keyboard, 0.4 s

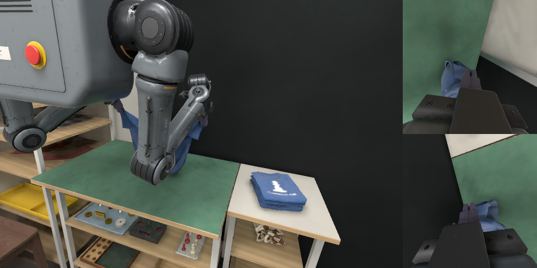R 29 248 873, 17 85 49, -26 52 -81, 3. L -399 247 1008, 16 85 51, 26 -53 81, 3. Base. Camera 571, 2 33 94, 100 -7 0

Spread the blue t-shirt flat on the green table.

R> r5 x3 L> a1 r5 x3
